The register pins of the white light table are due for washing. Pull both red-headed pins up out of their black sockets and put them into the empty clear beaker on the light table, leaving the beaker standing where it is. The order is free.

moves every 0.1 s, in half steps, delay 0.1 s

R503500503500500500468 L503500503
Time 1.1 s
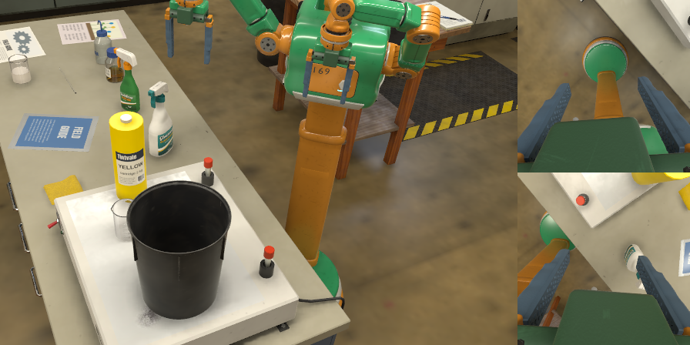C540 R472674560501600500402501520080e490634603 L555685542500600500402500520080e605636549

R506510500496498501500
R509526497489496500500e475522526
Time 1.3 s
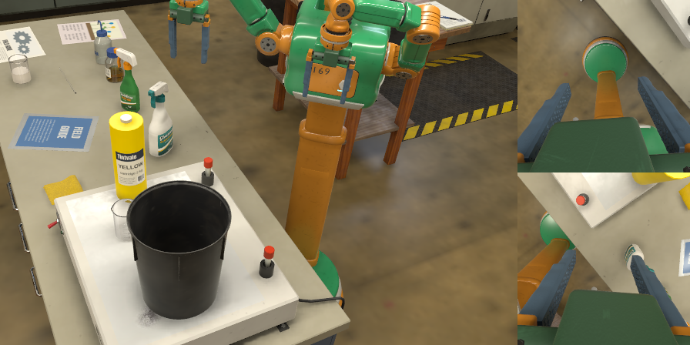C540 R472675560501600500402501520054e490634603 L555685542501600500402501520080e605636549

R513548493480492500500e462538545
R516566488475486499500
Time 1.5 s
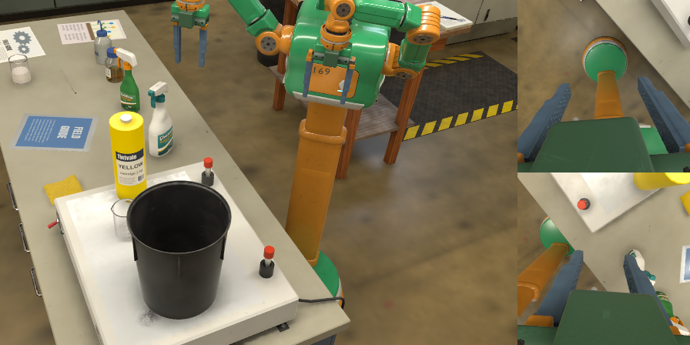C540 R473678559501600495402502518048e488636607 L555685542501600500402500520080e605636549

R522576485469484499500
R523580483466484499500
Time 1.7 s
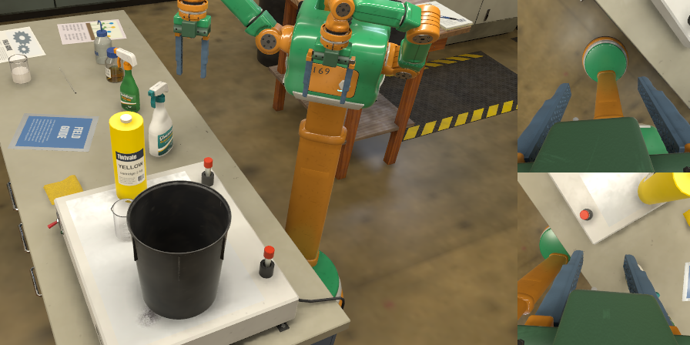C540 R475686557501599484401503513048e483642613 L555685542501600500402500520080e605636549

R524578482467484501500
R524576482467482501500e489568552
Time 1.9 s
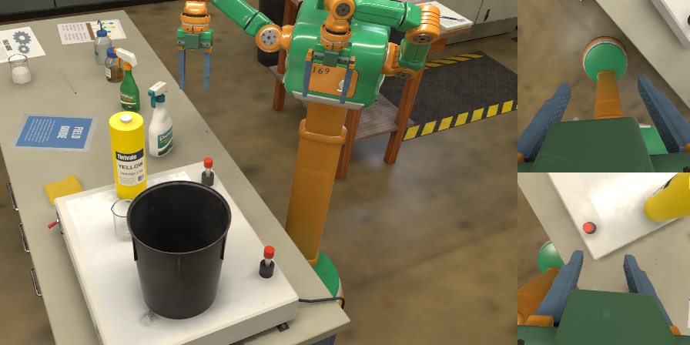C540 R477695555502596472400504507048e478651619 L555685542500600500402500520080e605636549

R526576484467482501500
R526576486467484501500
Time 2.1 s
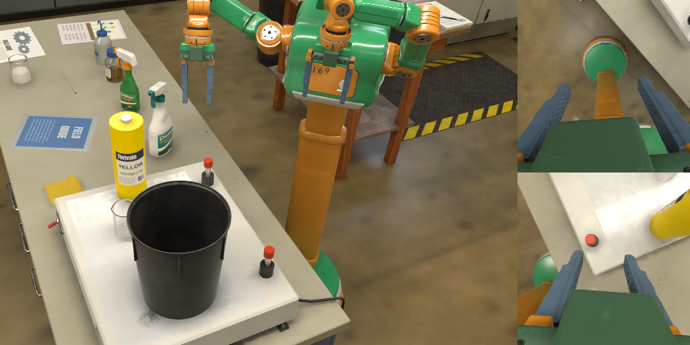C540 R479704553504592460400504499048e477659625 L555685542501600500402501520080e605636549

R524576488469484499500
R521578491469484499500
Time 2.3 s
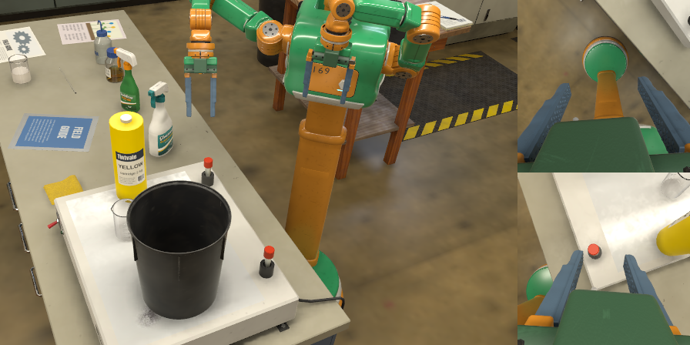C540 R482712551507586449400504493048e479662631 L555685542501600500402500520080e605635549

R519574490470486501500
R517566492473488501500
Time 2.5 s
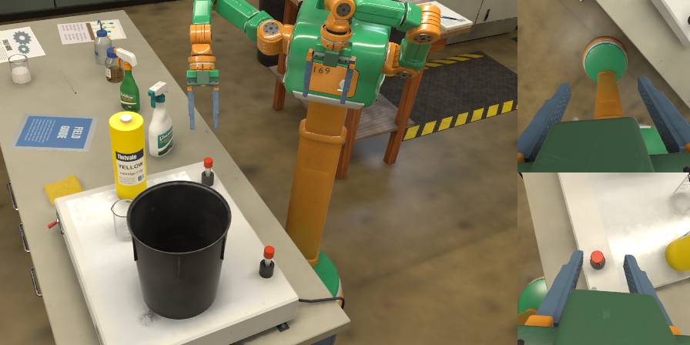C540 R484721549511579440401503486048e481663634 L555685542500600500402500520080e605635549

R514552495479490501500 L503500500
R510538499486494503500
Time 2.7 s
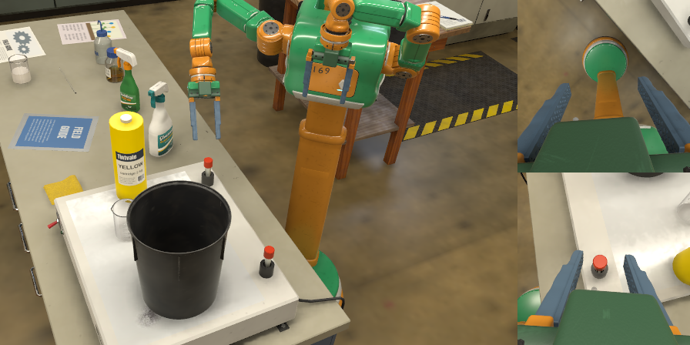C540 R486727548514573433402502481048e481665635 L555685542501600500402501520080e605635549

R506522500493498501500
hold
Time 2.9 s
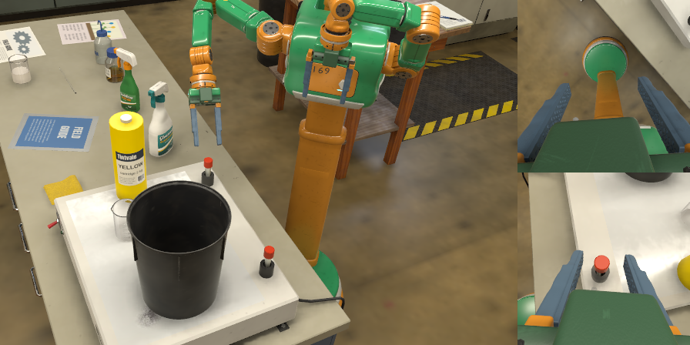C540 R487731547515570430402500479048e481667635 L555685542501600500402501520080e605635549

hold
hold
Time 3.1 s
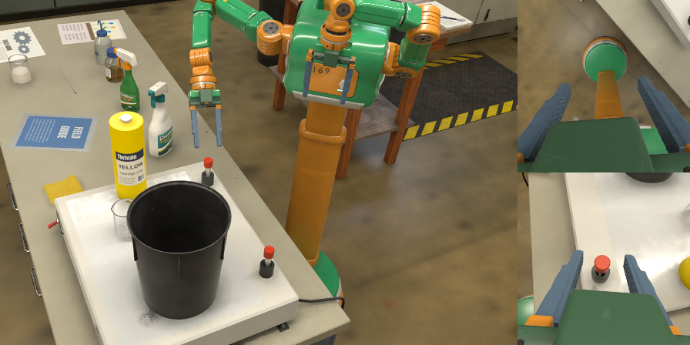C540 R487731547515569429402500479048e481667635 L555685542501600500402501520080e605635549

hold
R503500503
R504500504
hold
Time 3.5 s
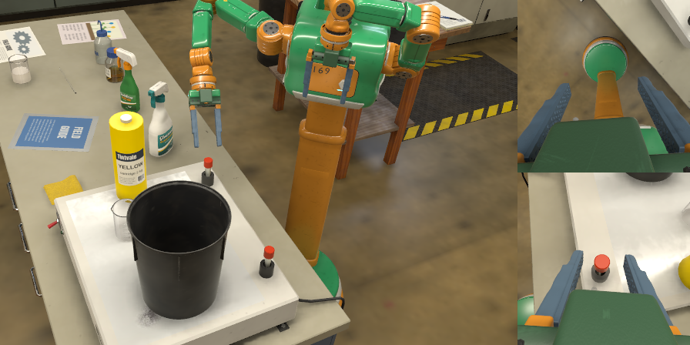C540 R486731547515569430402500479048e481667635 L555685542501600500402501520080e605635549

hold
R503500500
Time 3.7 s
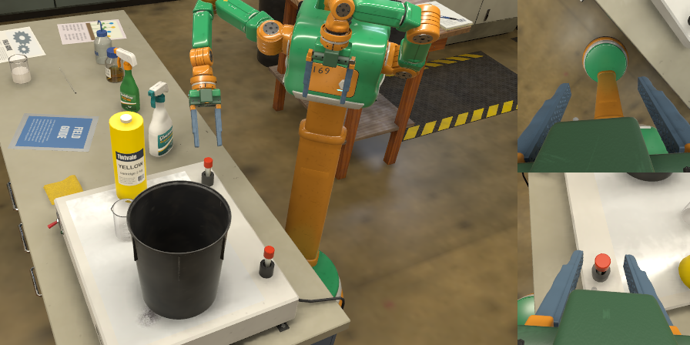C540 R487731548515569430402500479048e481667635 L555685542501600500402501520080e605635549

R504510496
R507522490500498500500
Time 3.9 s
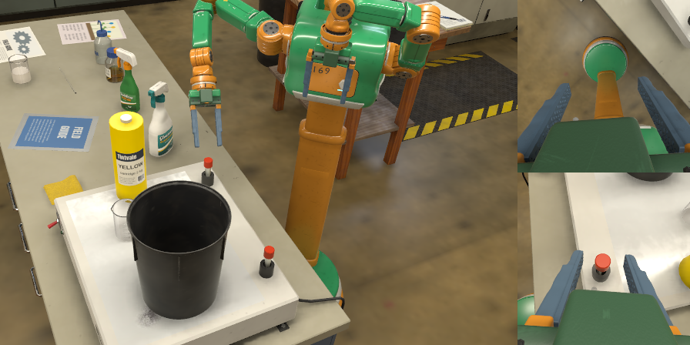C540 R487731547515570430402500479048e481667635 L555685542501600500402501520080e605635549

R506530486
R505534485
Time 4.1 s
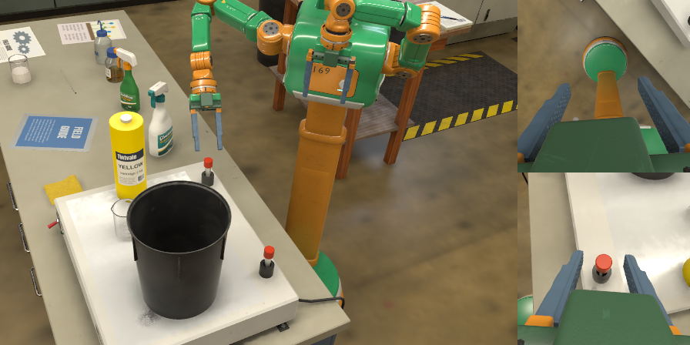C540 R487734546516570430402500479048e479667633 L555685542501600500402501520080e605635549

R507528487
R506518492
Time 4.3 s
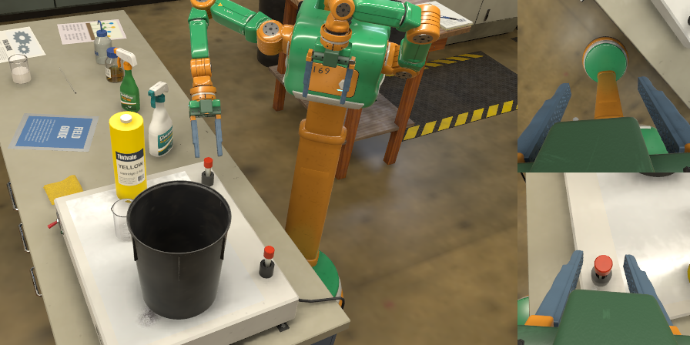C540 R487738544516570430402500478048e477668630 L555685542501600500402501520080e605635549

R506508497
hold
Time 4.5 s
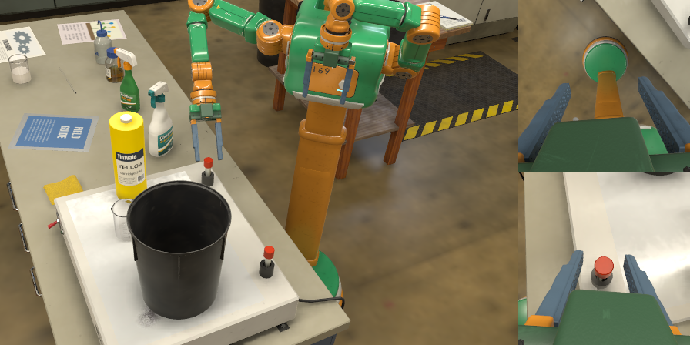C540 R487740543515569430402500479048e476670628 L555685542501600500402501520080e605635549

hold
R503500500500500500460
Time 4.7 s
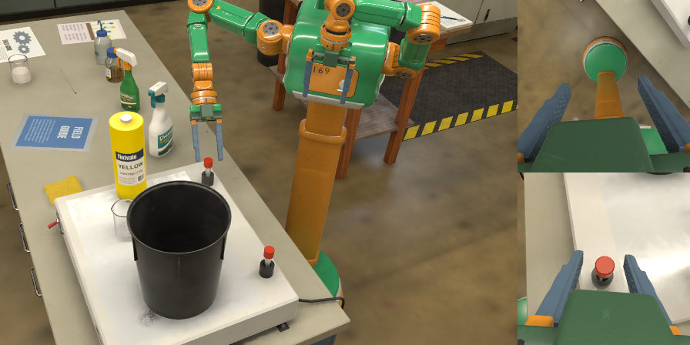C540 R488740543515570430402500479048e475671628 L555685542501600500402501520080e605635549

R503500500499500501460
R501500501499500501462
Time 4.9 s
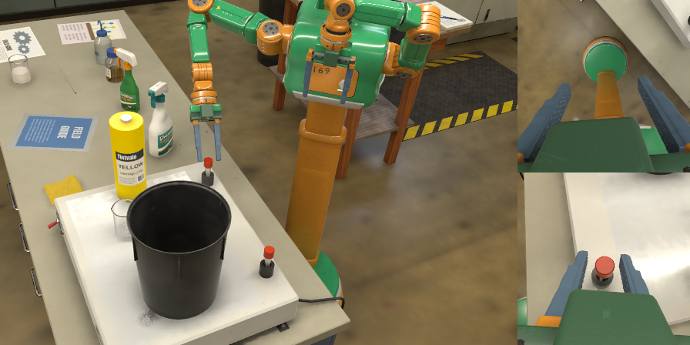C540 R488740543515569430402500479027e475671628 L555685542501600500402501520080e605635549

hold
hold
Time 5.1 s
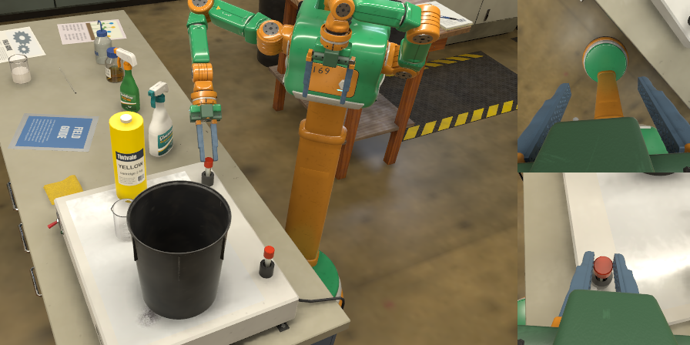C540 R487740543515569429402500479022e475671628 L555685542501600500402501520080e605635549

hold
R503480500
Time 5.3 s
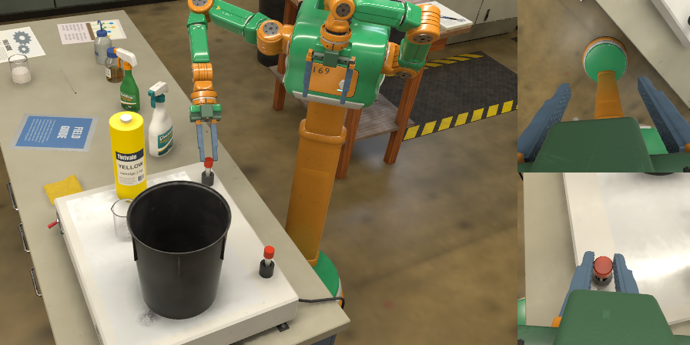C540 R487740543515569429402500479022e475671628 L555685542501600500402501520080e605635549

R503460500
R503442500
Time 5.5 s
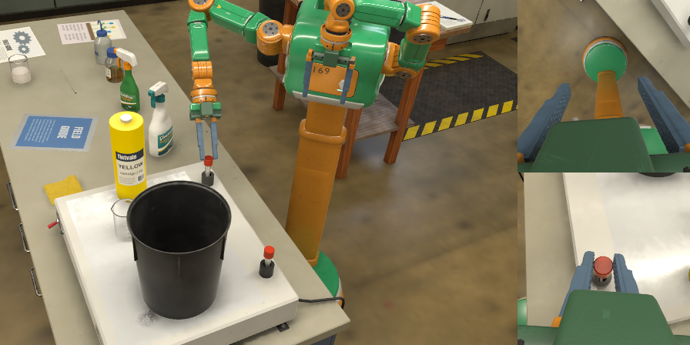C540 R487739543515569430402500479022e476670629 L555685542501600500402501520080e605635549

R501430499
R495418489499506499500
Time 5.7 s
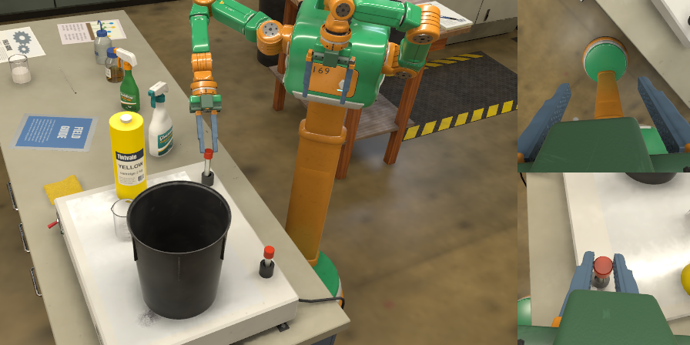C540 R487733543515570430402500479022e477667630 L555685542501600500402501520080e605635549

R486412477499514499500
R472430463497524500500
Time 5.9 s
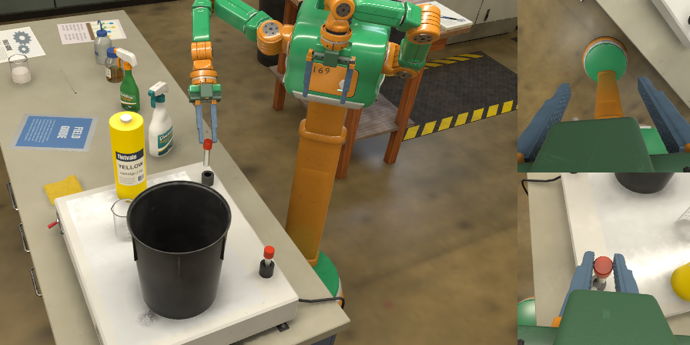C540 R486722542513570430402500482022e479665633 L555685542501600500402501520080e605635549

R461456451497532500500
R457478447497536500500
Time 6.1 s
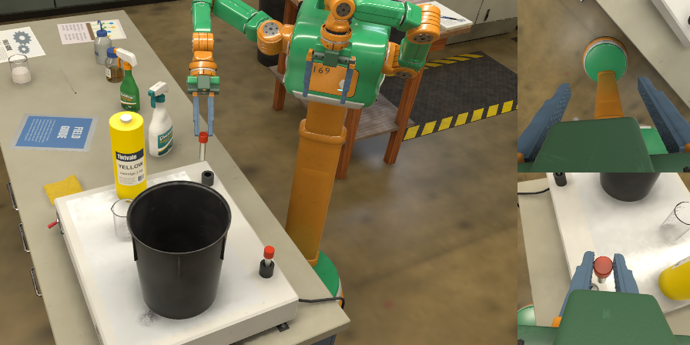C540 R483715538506570429400500491022e479664631 L555685542501600500402501520080e605635549

R454492450499538501500
R456498451497538500500
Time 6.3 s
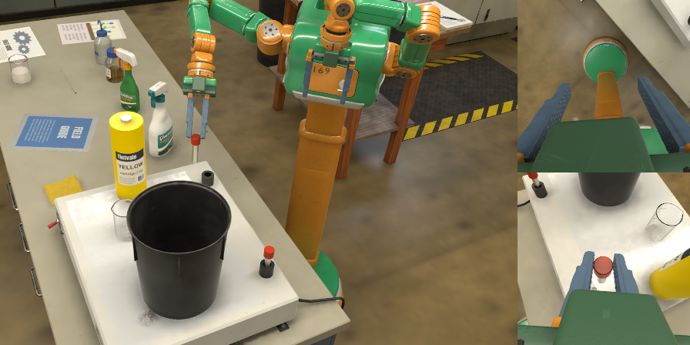C540 R478714532497570429400500504022e476665626 L555685542501600500402501520080e605635549

R456498451497538500500
R456500454499538501500
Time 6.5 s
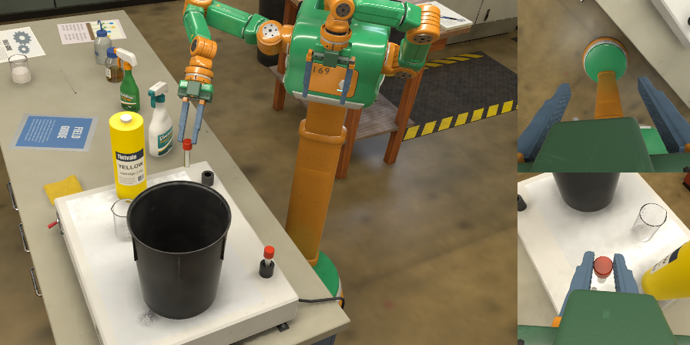C540 R473714527488570430402500518022e472668621 L555685542501600500402501520080e605635549

R456500454499538501500
R456500454499540501500
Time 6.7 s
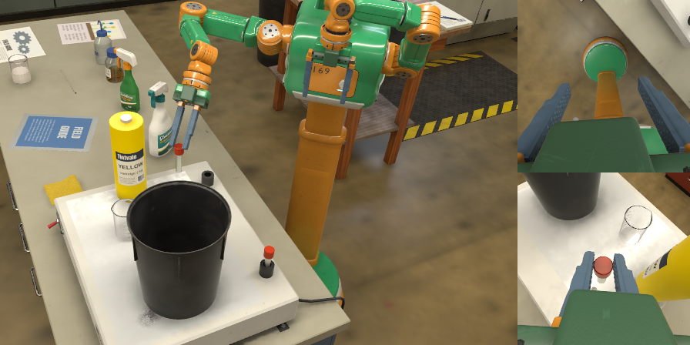C540 R468714522478570432405500531022e470673614 L555685542501600500402501520080e605635549

R457500455499538501500
R457502455499538501500
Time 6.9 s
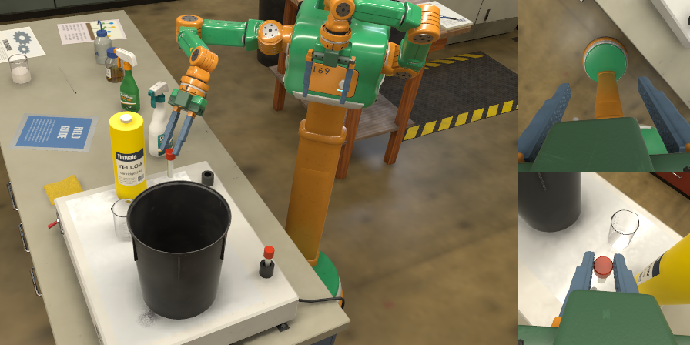C540 R463714517469570436410500544022e469679606 L555685542501600500402501520080e605635549

R457502455499538501500
R458500454499538504500
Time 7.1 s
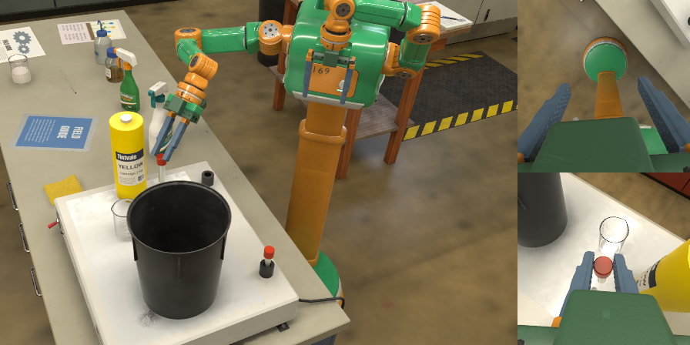C540 R458715512461570441417501556022e469683598 L555685542501600500402501520080e605635549

R460500455499536504500
R463500458499534501500
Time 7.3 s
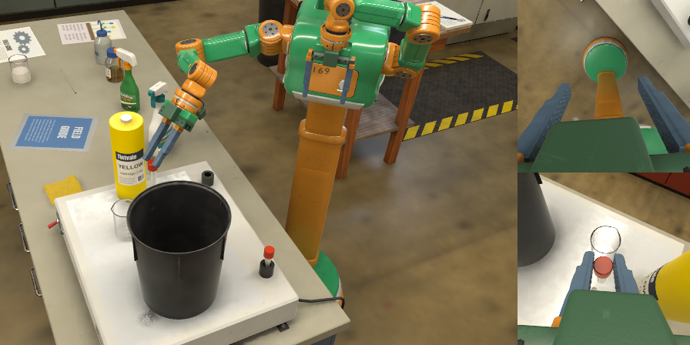C540 R453715507453570447425500566022e471687589 L555685542501600500402501520080e605635549

R467498465499530501500
R476498475499522504500
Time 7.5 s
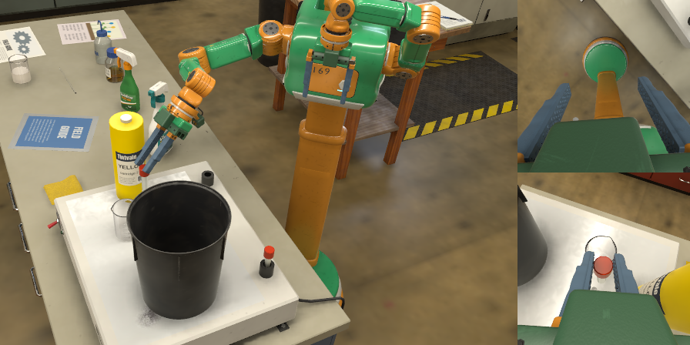C540 R449715502447571453434500575022e474688581 L555685542501600500402501520080e605635549

R486496486499514504500
R494496494
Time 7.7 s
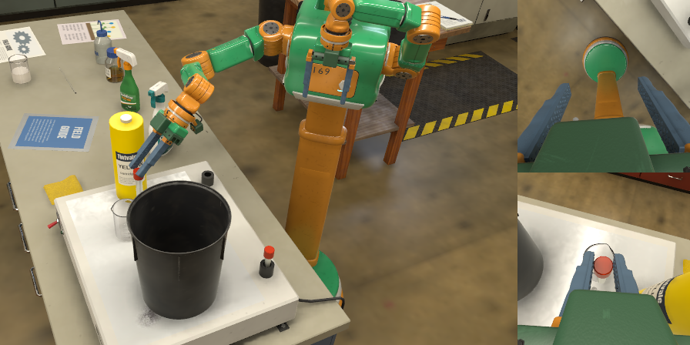C540 R447716500444570456438500579022e477688576 L555685542501600500402501520080e605635549

hold
R501498501
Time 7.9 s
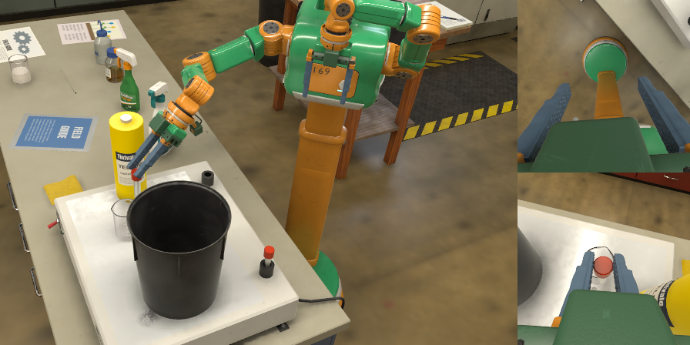C540 R446715499442570457440500580022e478688574 L555685542501600500402501520080e605635549

hold
hold
hold
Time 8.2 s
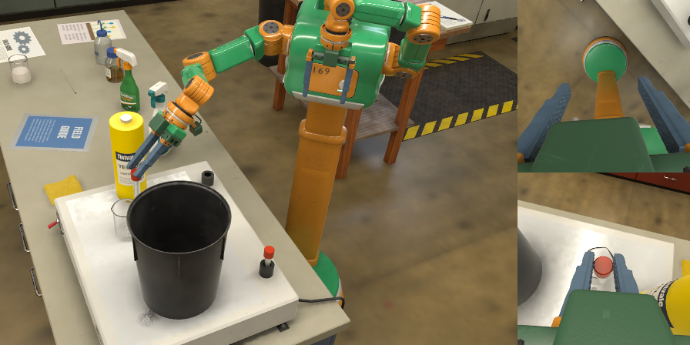C540 R446715499442570457440500580022e478688574 L555685542501600500402501520080e605635549

hold
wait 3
R490504490500502500500
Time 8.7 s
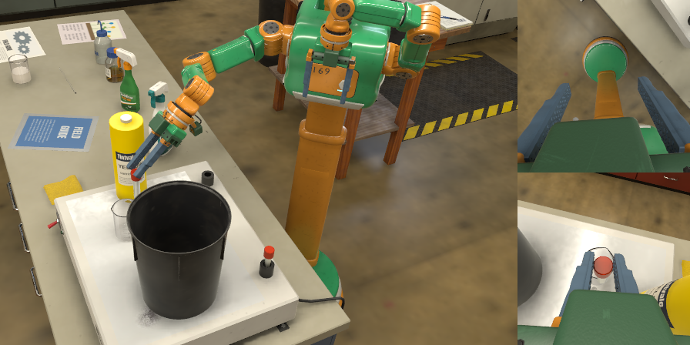C540 R446715499442570457440500580022e478688574 L555685542501600500402501520080e605635549

R478514477
R474532473
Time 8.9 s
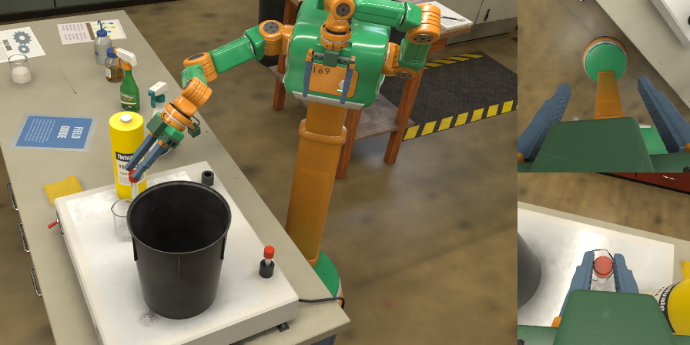C540 R444716497442570458441500581022e479688573 L555685542501600500402501520080e605635549

R475552477499500501500
R479562484
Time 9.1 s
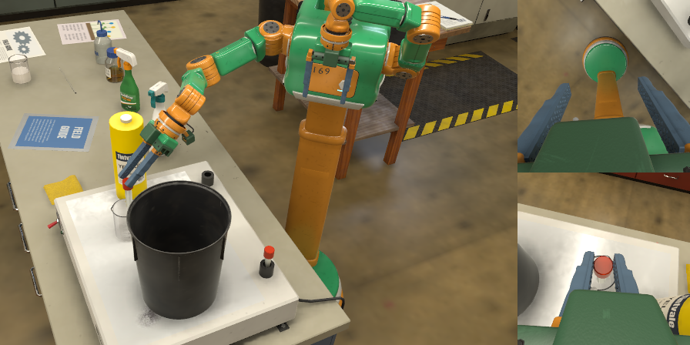C540 R441721494442570458441500581022e481688570 L555685542501600500402501520080e605635549

R485562490
R493554496
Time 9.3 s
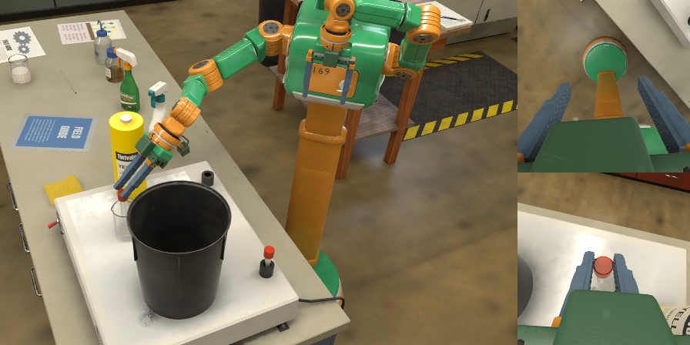C540 R439726492442570458441500581022e483690568 L555685542501600500402501520080e605635549

R500542500
R503528503
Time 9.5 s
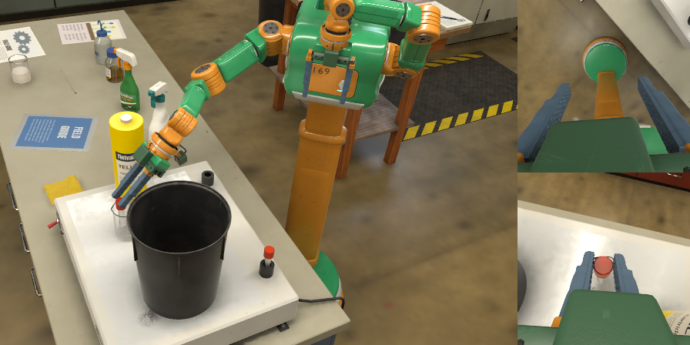C540 R438733491442570458441500581022e484692567 L555685542501600500402501520080e605635549

R503514503500500500510
R503506503
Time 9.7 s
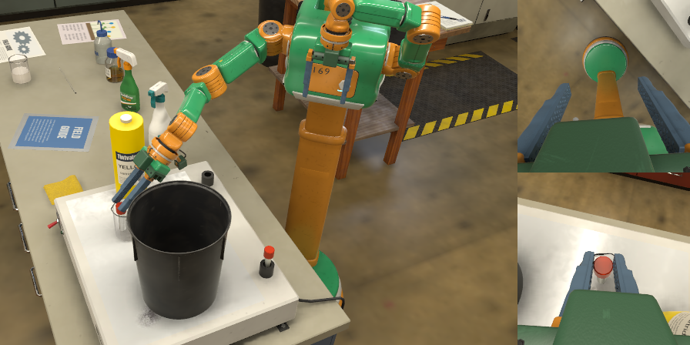C540 R437736491442570458441500581022e485693567 L555685542501600500402501520080e605635549

hold
hold
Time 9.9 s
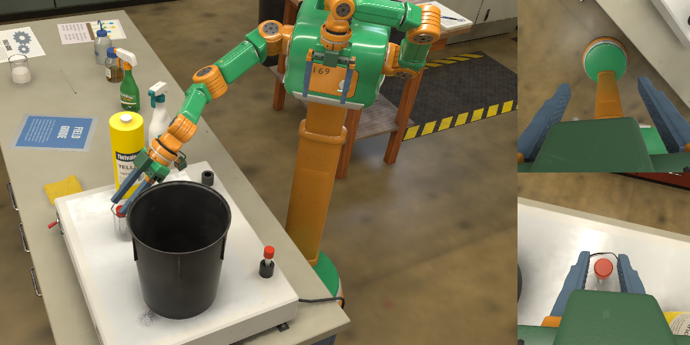C540 R437736491442570458441500581032e486694566 L555685542501600500402501520080e605635549

hold
hold
R507478504
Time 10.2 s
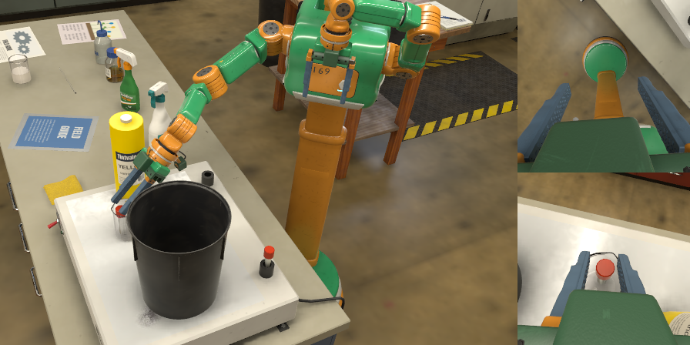C540 R437737491442570458441500581032e486694566 L555685542501600500402501520080e605635549

R514456506500500500516
R542444509500494500500e477484519
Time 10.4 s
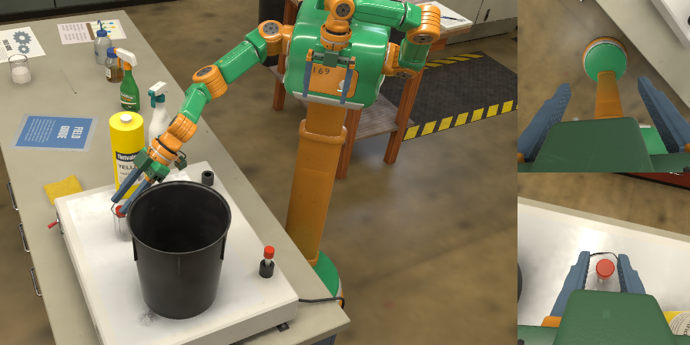C540 R438735491442570458441500581032e485693567 L555685542501600500402501520080e605635549

R572446511500490500500
R596464513500486500500
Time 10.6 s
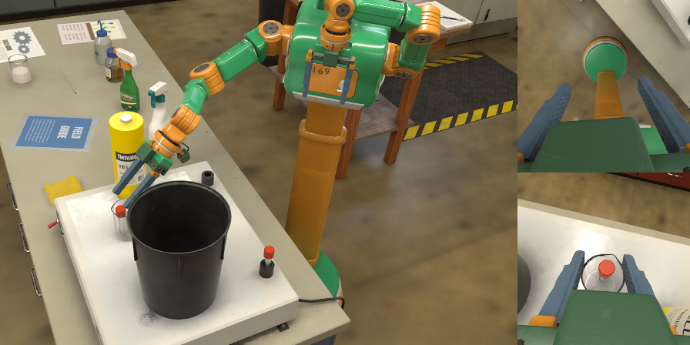C540 R441729492443570457440500580048e483692569 L555685542501600500402501520080e605635549

R610484508500482500500
R616498502501480499500
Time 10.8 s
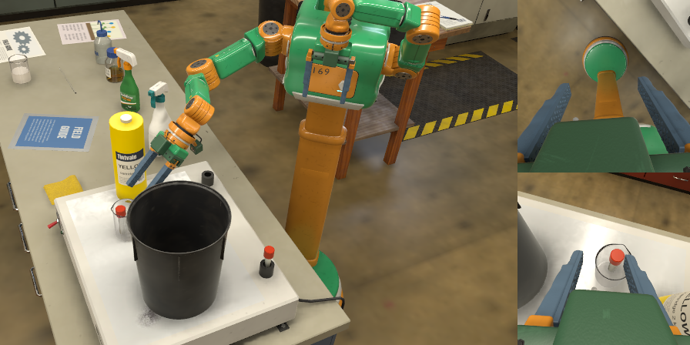C540 R451725493445569454436500577048e481692571 L555685542501600500402501520080e605636549

R617504501500480497500
R616506497500478497500
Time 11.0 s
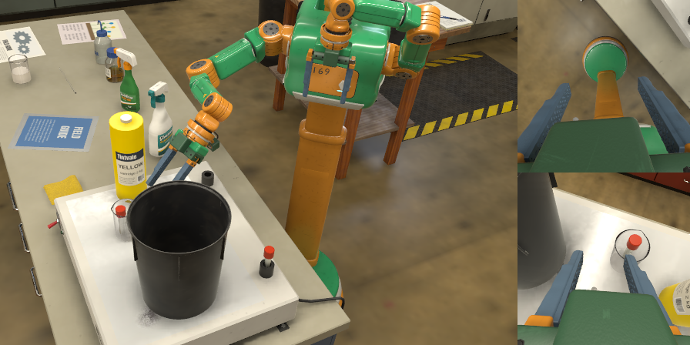C540 R463724494448569450431500572048e481693572 L555685542501600500402501520080e605636549

R616506491501478499500
R616508483501478499500e535506464
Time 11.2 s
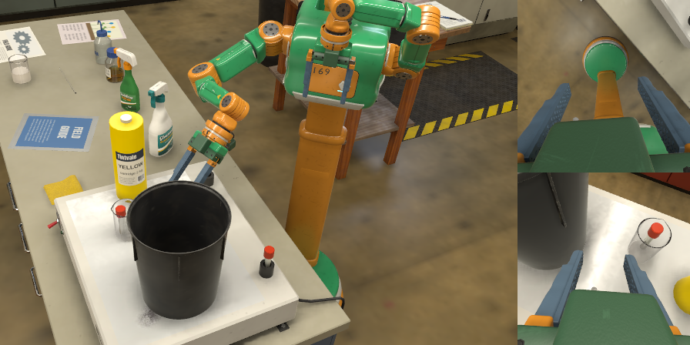C540 R472724493451569447427500568048e482695571 L555685542501600500402501520080e604636549

R617508474501478499500
R612510464501478499500
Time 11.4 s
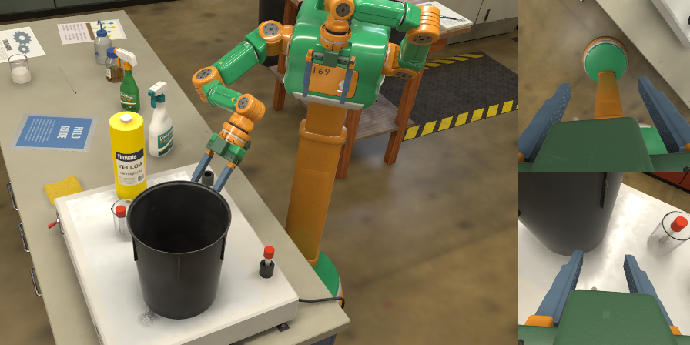C540 R487725491456569443421500561048e486696567 L555685542501600500402501520080e604636549

R610512458500478497500
R606512451500478497500
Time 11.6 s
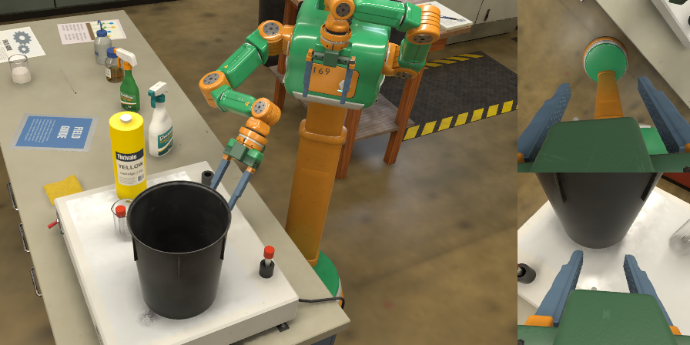C540 R498727488461570440416499555048e491697562 L555685542501600500402501520080e604635549

R603514445499478499500
R593514447500478500500
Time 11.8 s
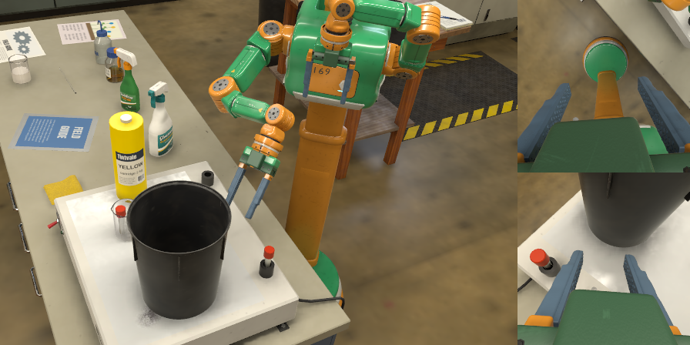C540 R509728482466570438412500548048e498697558 L555685542501600500402501520080e604635549

R580510451499480499500
R562508463499486499500
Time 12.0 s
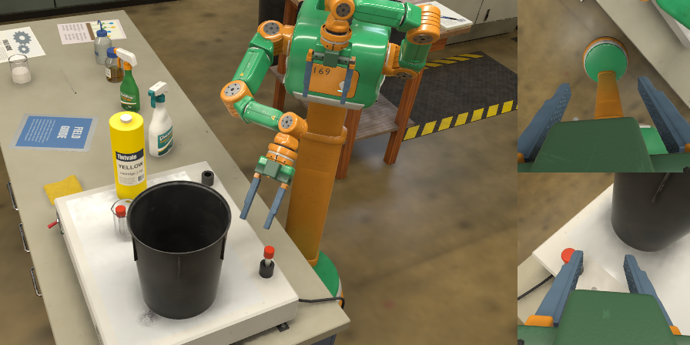C540 R519730476470570436409499542048e505697554 L555685542501600500402501520080e604635549

R541504477499490499500
R521502491
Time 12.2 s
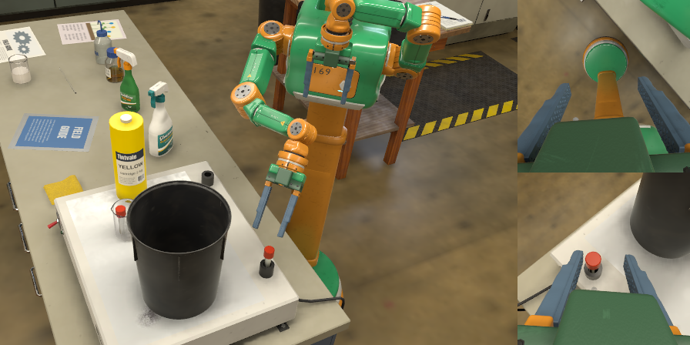C540 R525731472473571434407500537048e511696552 L555685542501600500402501520080e604635549

hold
hold
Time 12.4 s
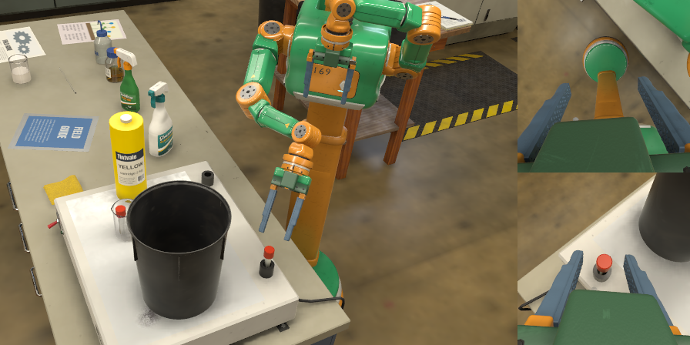C540 R528731470475571434406500535048e513695552 L556685542501600500402501520080e604635549

hold
hold
